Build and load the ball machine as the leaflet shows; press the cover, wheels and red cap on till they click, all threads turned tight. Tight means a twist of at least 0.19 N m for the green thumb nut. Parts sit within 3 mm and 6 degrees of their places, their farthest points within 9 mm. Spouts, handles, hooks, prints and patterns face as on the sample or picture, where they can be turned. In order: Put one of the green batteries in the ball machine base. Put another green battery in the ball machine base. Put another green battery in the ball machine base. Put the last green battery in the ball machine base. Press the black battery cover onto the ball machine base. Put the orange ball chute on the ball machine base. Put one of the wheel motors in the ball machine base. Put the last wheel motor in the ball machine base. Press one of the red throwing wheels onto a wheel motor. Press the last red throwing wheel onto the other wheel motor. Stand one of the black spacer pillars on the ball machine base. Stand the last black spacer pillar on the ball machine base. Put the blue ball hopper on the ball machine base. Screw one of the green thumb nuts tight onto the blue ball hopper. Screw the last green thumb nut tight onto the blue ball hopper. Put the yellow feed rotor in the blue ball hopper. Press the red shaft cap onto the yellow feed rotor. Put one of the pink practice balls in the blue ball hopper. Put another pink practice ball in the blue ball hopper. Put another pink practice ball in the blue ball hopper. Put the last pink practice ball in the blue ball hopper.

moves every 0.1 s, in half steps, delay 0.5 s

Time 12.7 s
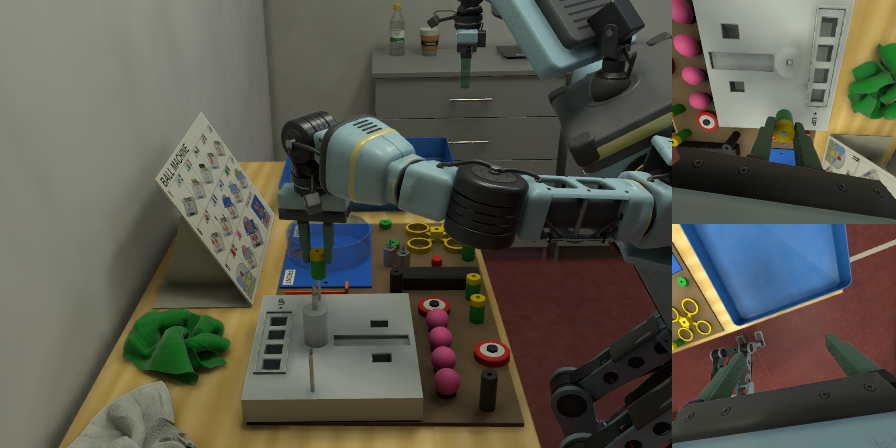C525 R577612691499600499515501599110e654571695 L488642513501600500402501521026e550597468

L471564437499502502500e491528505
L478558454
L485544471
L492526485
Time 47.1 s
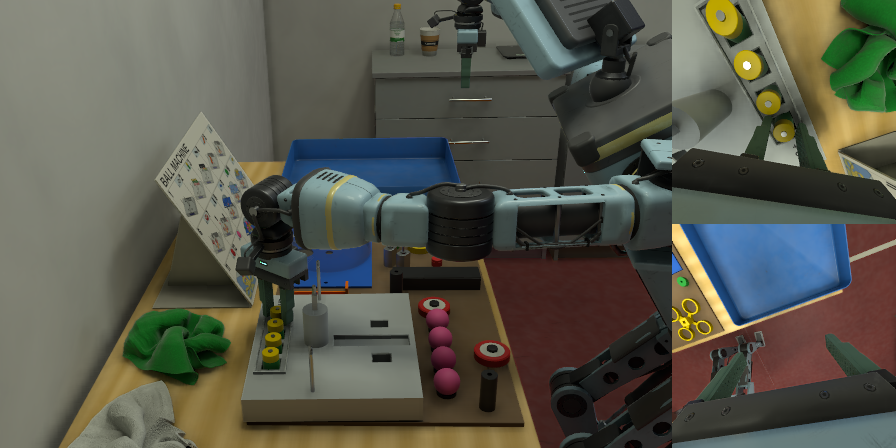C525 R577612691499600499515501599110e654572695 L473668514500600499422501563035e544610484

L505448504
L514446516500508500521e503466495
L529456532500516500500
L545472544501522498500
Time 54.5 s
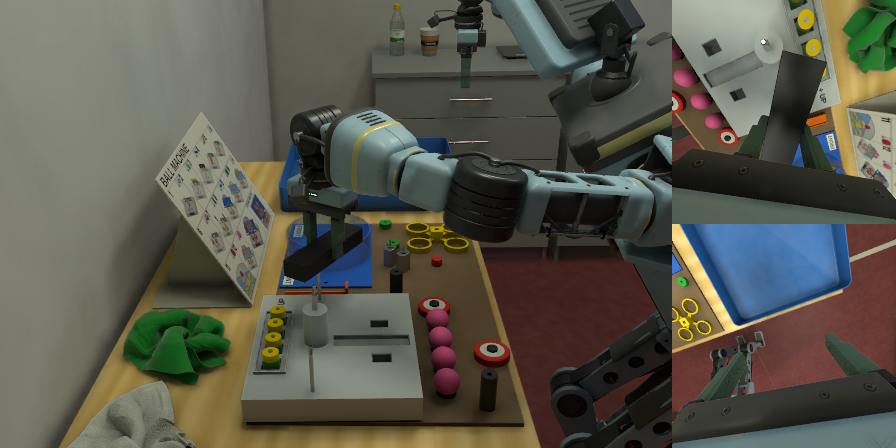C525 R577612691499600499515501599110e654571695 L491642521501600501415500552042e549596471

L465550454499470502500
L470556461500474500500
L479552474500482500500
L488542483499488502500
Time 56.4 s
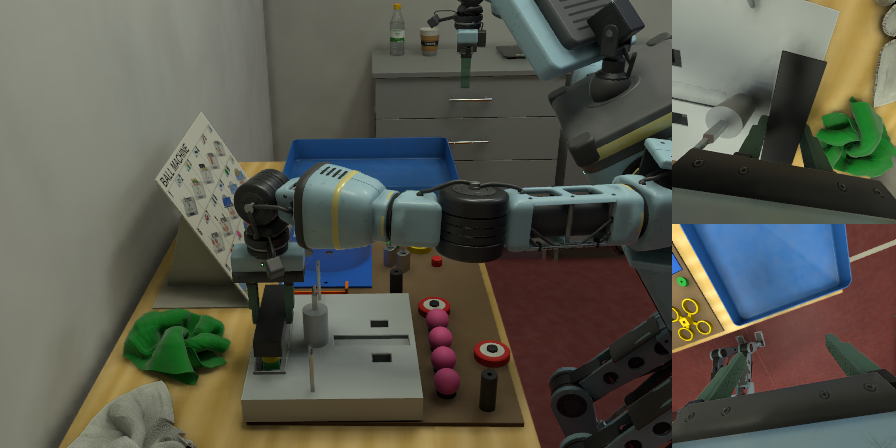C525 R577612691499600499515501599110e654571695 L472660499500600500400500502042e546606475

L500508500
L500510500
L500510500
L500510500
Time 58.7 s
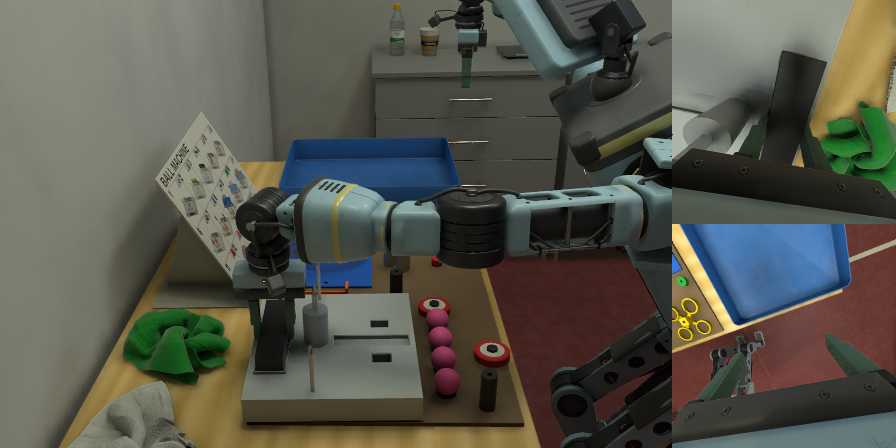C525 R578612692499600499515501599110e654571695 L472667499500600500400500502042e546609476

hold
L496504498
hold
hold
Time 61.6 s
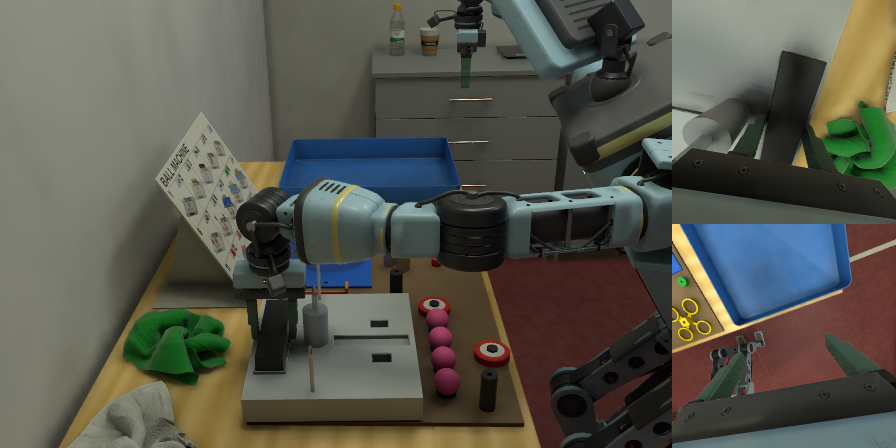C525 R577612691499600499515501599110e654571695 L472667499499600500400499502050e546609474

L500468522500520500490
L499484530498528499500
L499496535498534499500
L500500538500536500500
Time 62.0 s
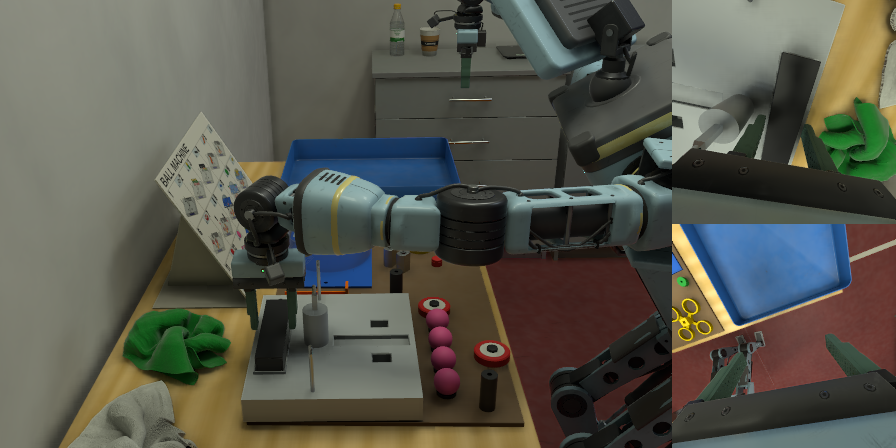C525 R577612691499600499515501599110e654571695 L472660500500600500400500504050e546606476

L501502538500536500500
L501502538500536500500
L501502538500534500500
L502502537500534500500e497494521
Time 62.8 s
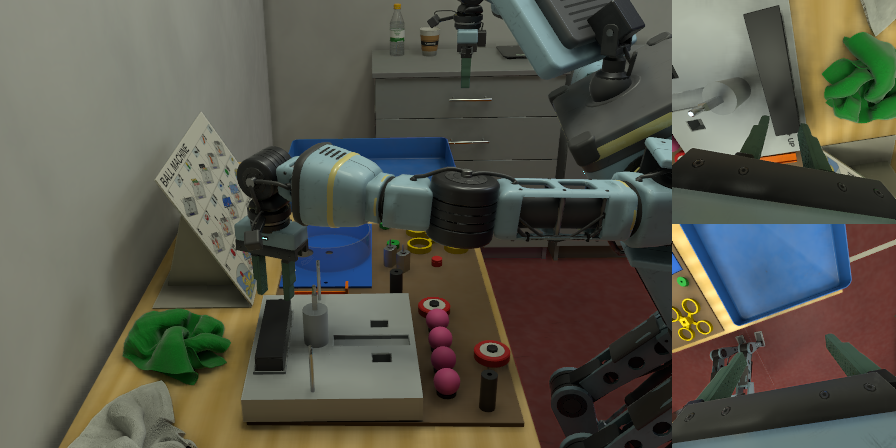C525 R577612691499600499515501599110e654571695 L473655514500600499413500549040e544604485

L508502537502536501500
L510502538502534501500
L511504537500534500500
L511504537500536500500
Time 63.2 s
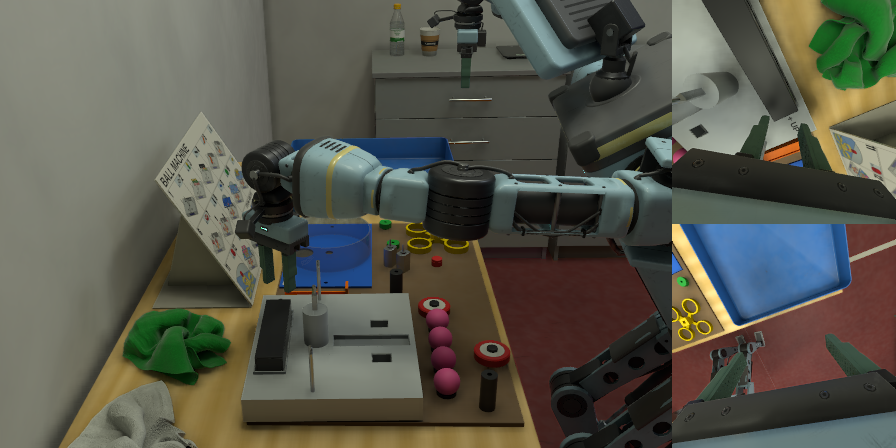C525 R577612692499600499515501599110e654571695 L474656522500600499429501571040e543604489

L512506535500536500500
L514506536500536500500
L514508536500536500500e498498513
L516508537500534500500e498496513
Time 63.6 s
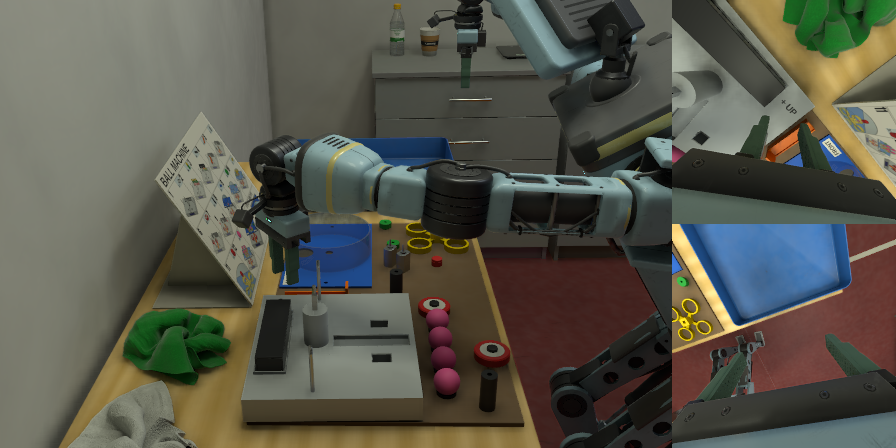C525 R577612691499600499515501599110e654571695 L476656530500600500450500587040e543604491

R500500500 L516508537500534500500
L514512531501532498500
L512518526501526498500
L509522518500518500500
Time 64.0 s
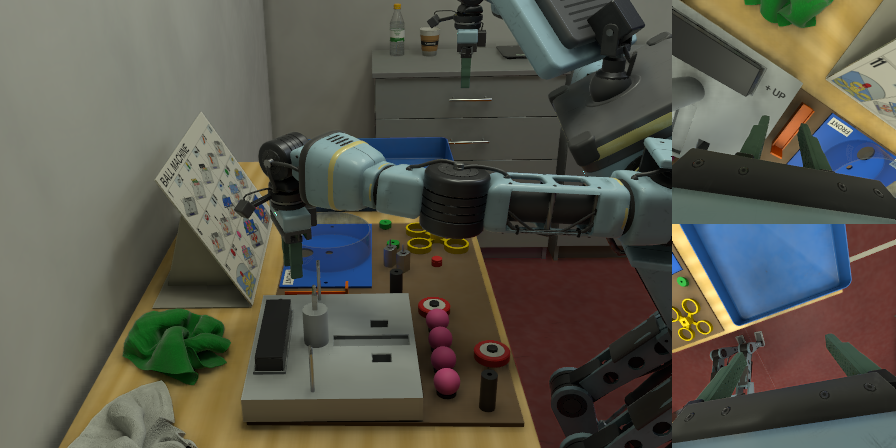C525 R577612691499600499515501599110e654571695 L479658538500600500476500597040e543605494

L505522512500512500500
L502516505
L499510502
hold
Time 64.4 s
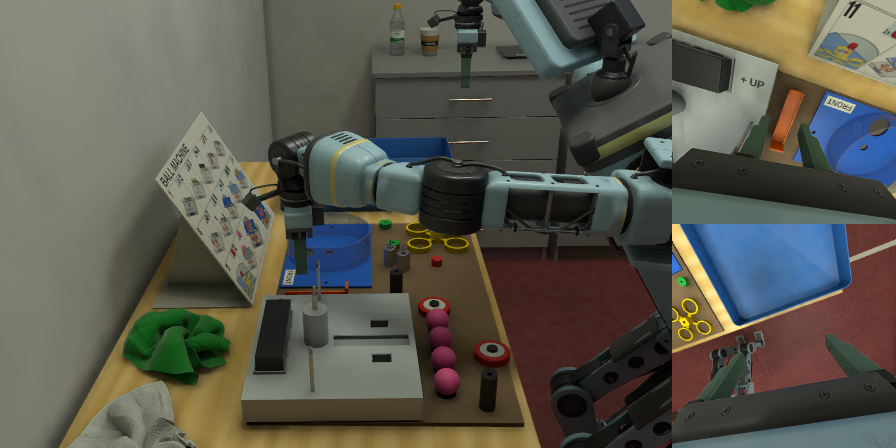C525 R577612691499600499515501599110e654571695 L482660545500600500499500600040e543606497

hold
hold
hold
hold
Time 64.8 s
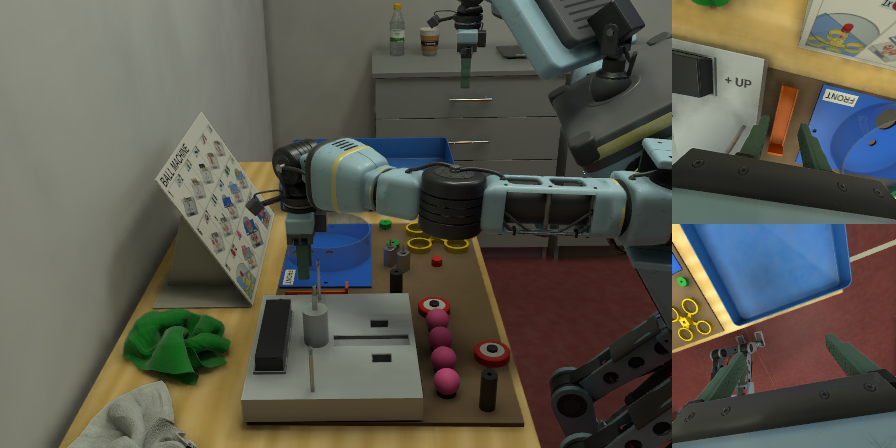C525 R577612691499600499515501599110e654571695 L483664546500600500505500600040e543608497

L500512500
L500526500499500502500
L500540500
L500546500
L500546500
L500540500
L500526500e499508502
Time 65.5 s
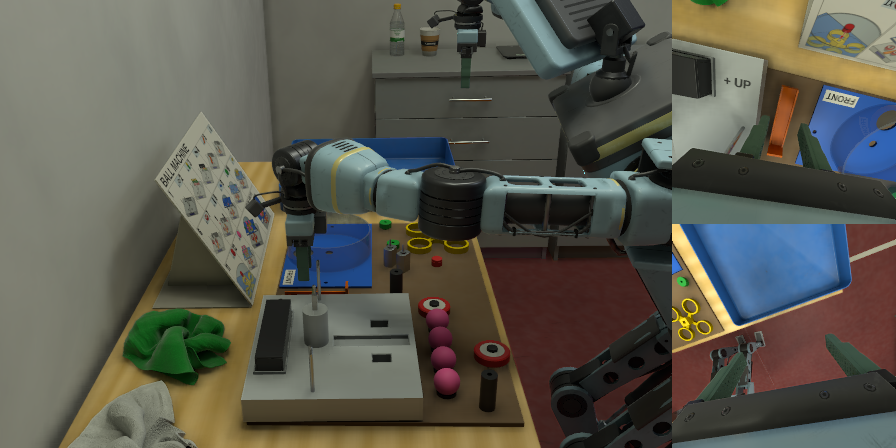C525 R577612691499600499515501599110e654571695 L483666546500600500504500600040e542609497

L500514500
L499504502
hold
hold
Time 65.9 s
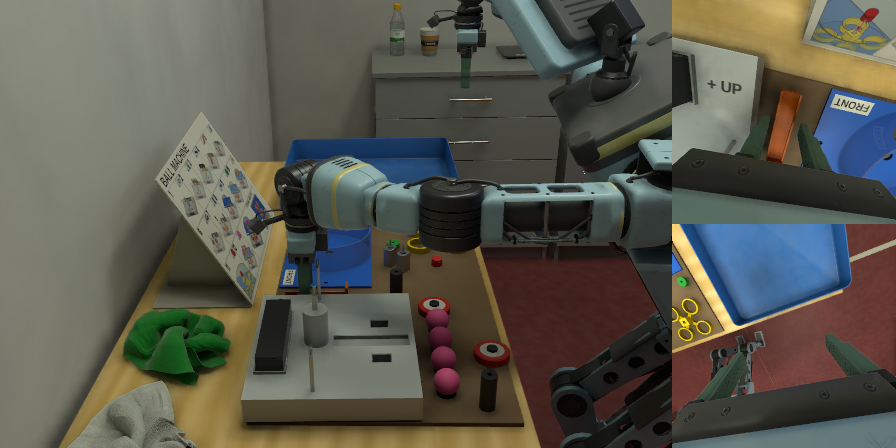C525 R577612691499600499515501599110e654571695 L483675546500600500504500600040e542615497

L500500500500500500484
hold
hold
hold
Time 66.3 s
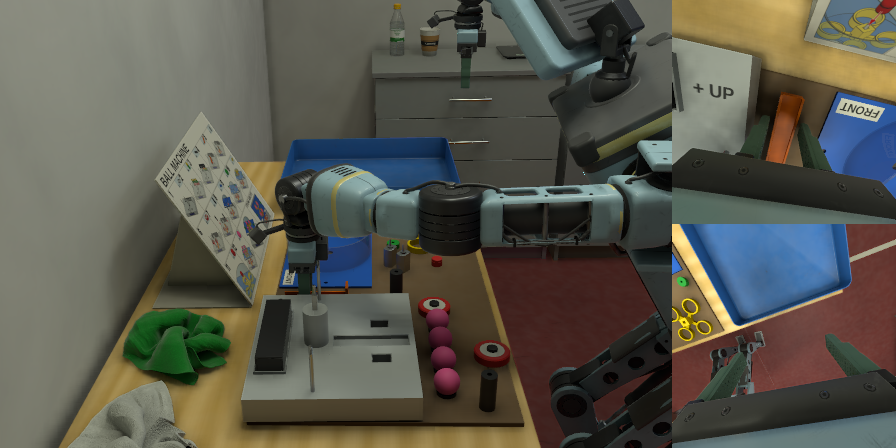C525 R577612691499600499515501599110e654571695 L483678546500600500504501600040e542615497

hold
L500500500500500500495
hold
hold
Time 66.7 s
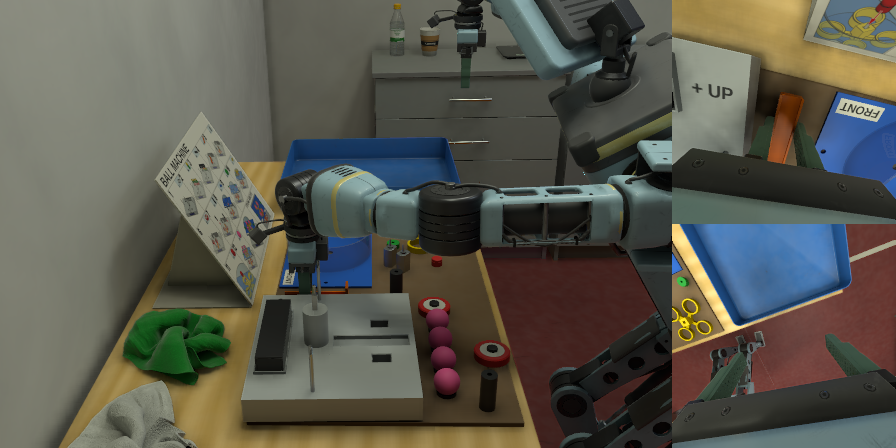C525 R577612691499600499515501599110e654571695 L483678546500600500504500600028e542615497

L500486500
L501468498
L501444498502498501500
L504428497500494500500
L504416491501486498500e502456492
L507414486501478498500e505452485
L508414479500470500500e505454480
L511420477500466500500e506458478
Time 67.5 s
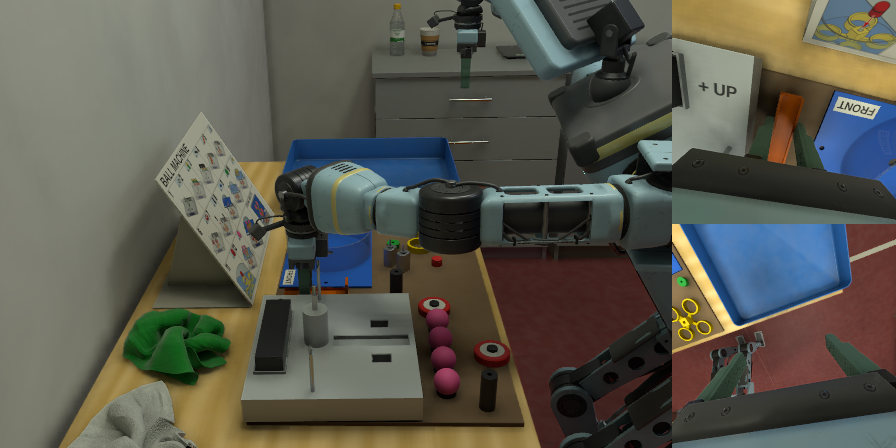C525 R577612691499600499515501599110e654571695 L483674546500600500504500600028e542612496

L513430473500464500500e509462473
L512444475500462500500
L514468476501462498500
L514480476501462498500
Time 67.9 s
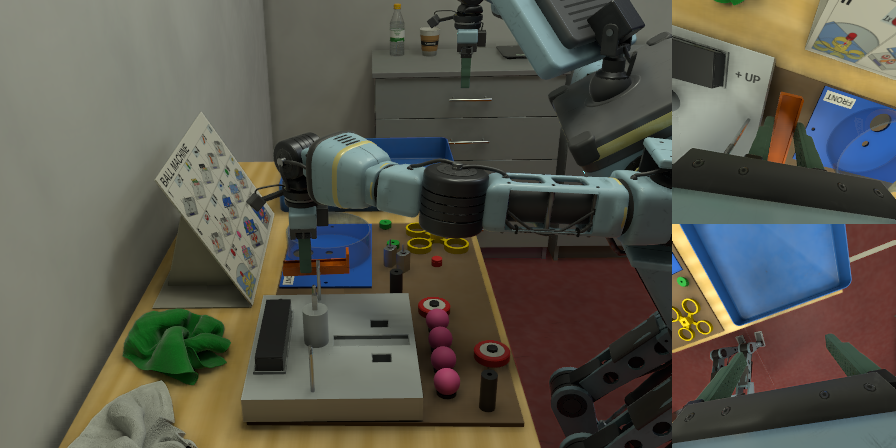C525 R577612691499600499515501599110e654571695 L484656544500600500492500600028e543602493

L513490473498462499500
L512496475500462500500
L514498476500464500500
L514500476500464500500e510490469
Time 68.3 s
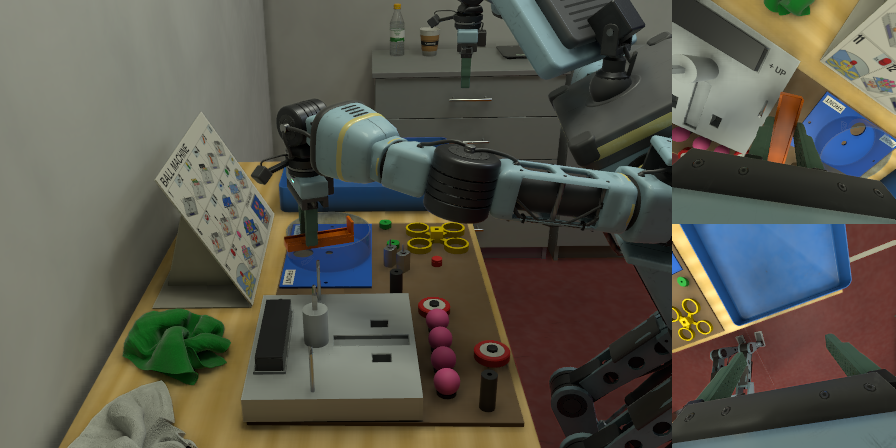C525 R577612691499600499515501599110e654571695 L487642538499600500464500593028e545596487

L516500477500462500500
L516500477501462498500
L516500477501462498500
L516500477500462500500
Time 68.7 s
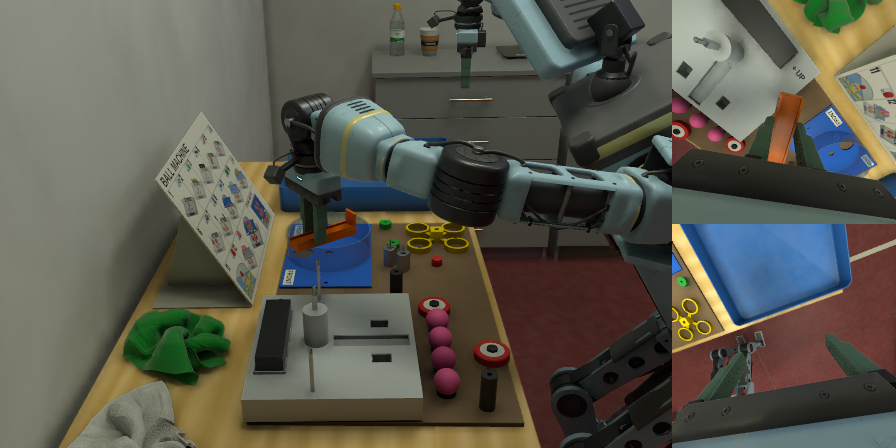C525 R577612691499600499515501599110e654571695 L490640533500600500439500579028e546595480

L516500477500462500500
L515502478500462500500
L517504479501462498500
L517504479501462498500e512494475
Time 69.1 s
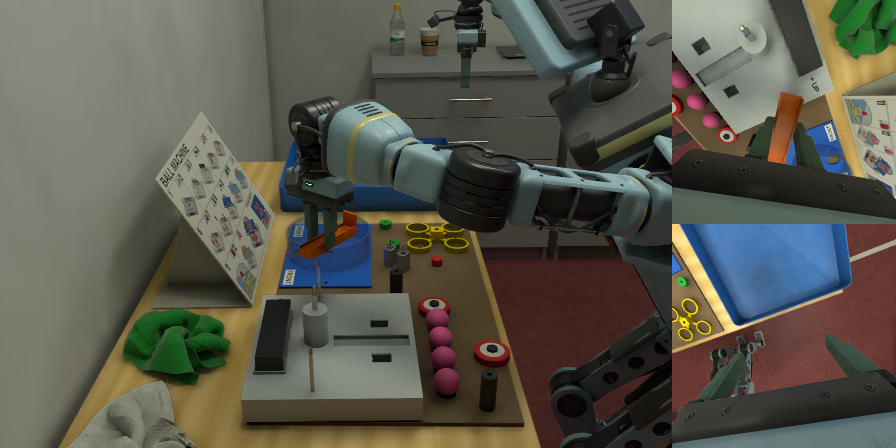C525 R577612691499600499515501599110e654571695 L493640528500600500419500559028e548594473

L517502479500464500500
L516502481500464500500
L517504479498462499500
L517504479498462499500
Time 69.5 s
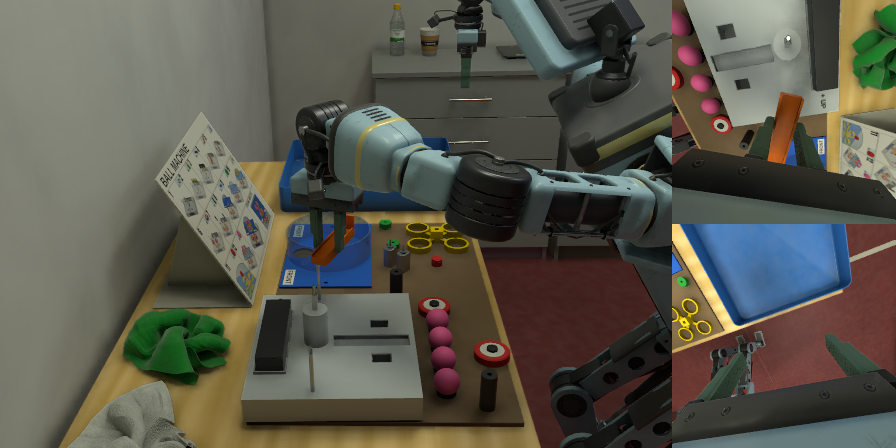C525 R577612691499600499515501599110e654571695 L496640523500600500406499533028e551595467

L516502481500462500500
L516502481501462498500
L516502481501462498500
L516504481500464500500e515496478
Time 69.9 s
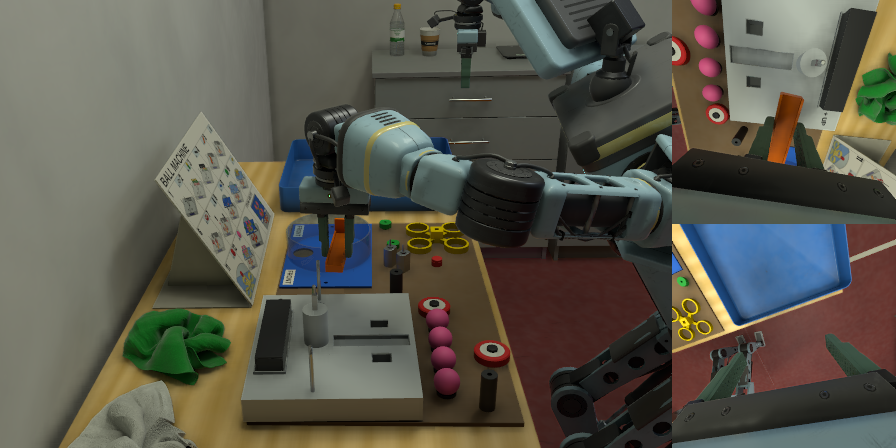C525 R577612691499600499515501599110e654571695 L500641518500600500400500506028e553594461

L517502484500464500500e518492477
L517502484500462500500
L516502486500462500500
L514504485500462500500
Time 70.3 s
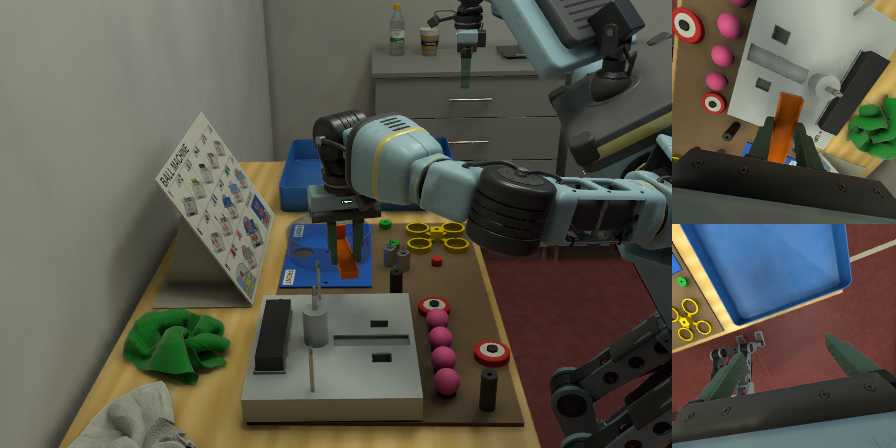C525 R577612691499600499515501599110e654571695 L503642514500600500403500477028e556594457

L515502483500462500500
L515502483500462500500
L514502485500462500500
L515504487500464500500
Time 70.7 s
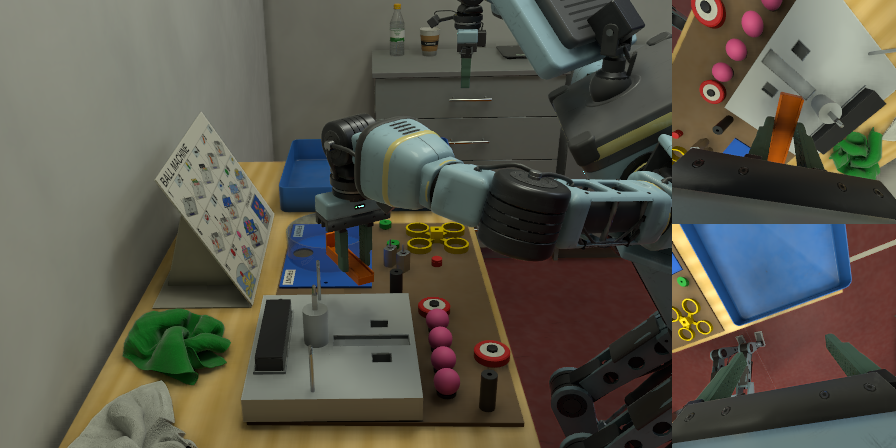C525 R577612691499600499515501599110e654571695 L507642510500600500413500450028e559594452

L514504485500464500500e514496485
L514504485500462500500e513494486
L513502486501462498500
L513502486501462498500
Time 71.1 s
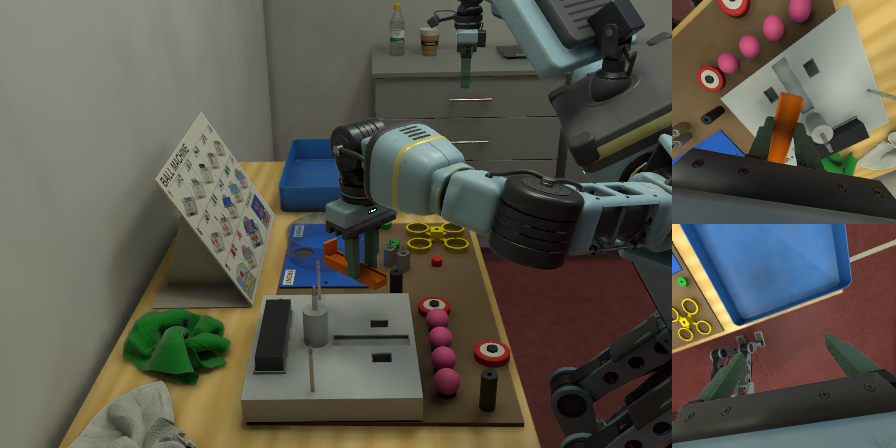C525 R577612691499600499515501599110e654571695 L510643506500600500431500428028e562594448

L511504486500462500500
L511504486500464500500
L511506487500466500500
L511510487500468500500
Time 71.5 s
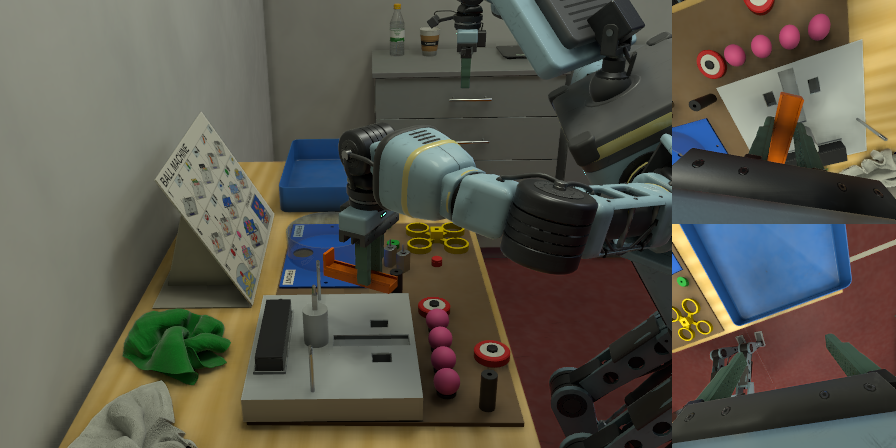C525 R577612691499600499515501599110e654571695 L513644503500600500454500411028e565594445

L509522491500474500500
L505532494500484500500e506508492
L502542496500492500500e502508496
L500548500
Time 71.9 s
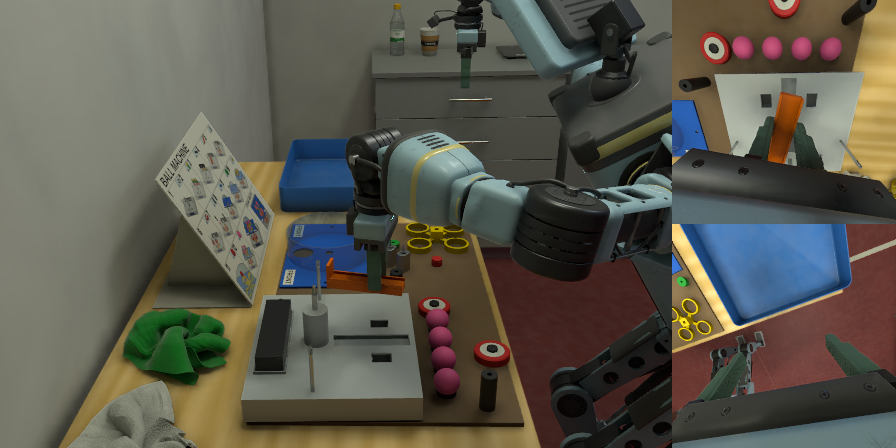C525 R577612691499600499515501599110e654571695 L515645500500600500480500402028e567595442

L500554500
L500554500
L500544500
L500534500
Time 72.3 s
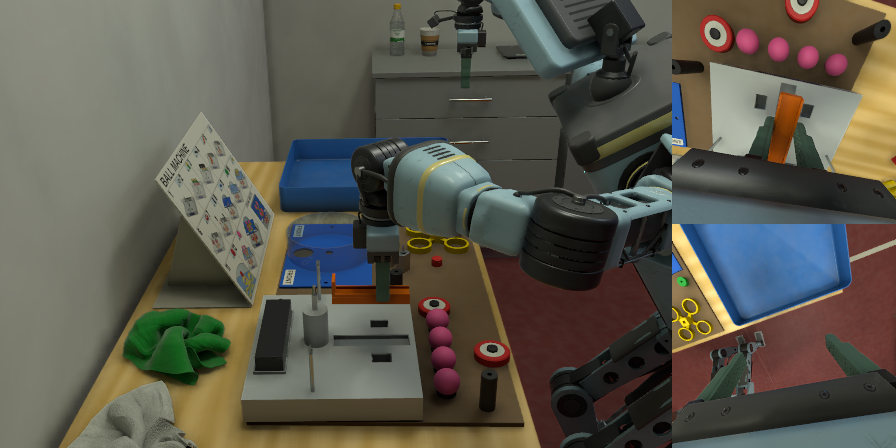C525 R577612691499600499515501599110e654571695 L517650498500600500497500400028e568597440

L500522500
L500512500
hold
hold
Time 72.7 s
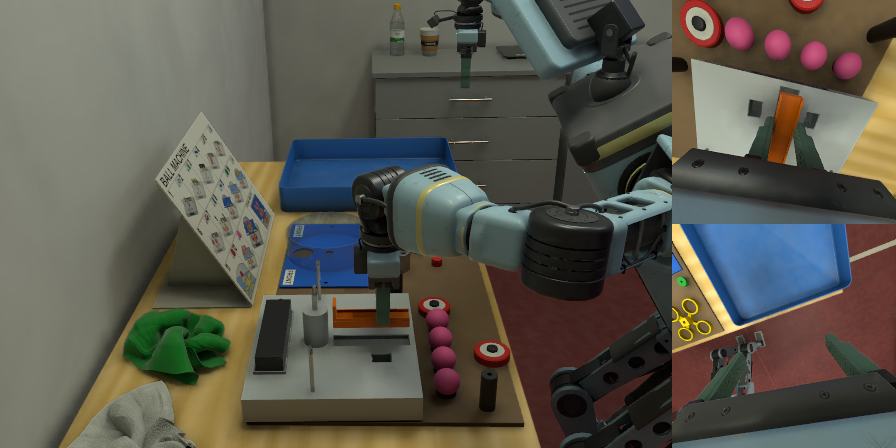C525 R577612691499600499515501599110e654571695 L517662498500600500498500400028e568601440

L500500500500498500500
hold
hold
hold
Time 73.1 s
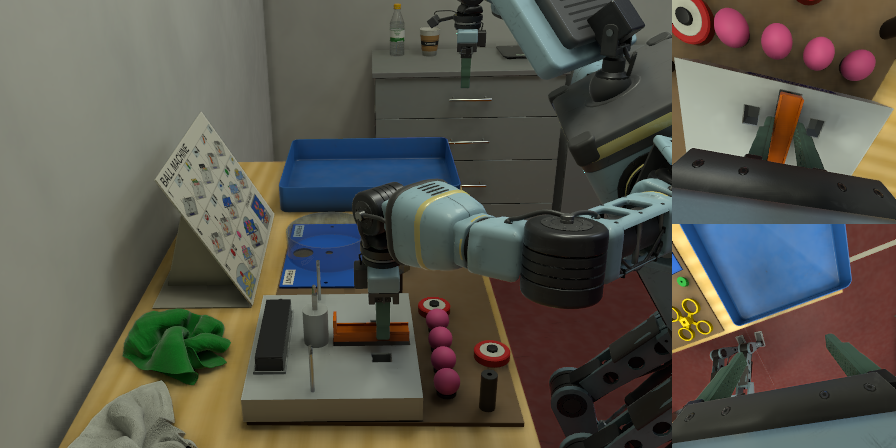C525 R577612691499600499515501599110e654571695 L517666498500600500497500400028e567603440

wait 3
L500502500499502502500
L500506500
L500508500
L500508500
L498508499
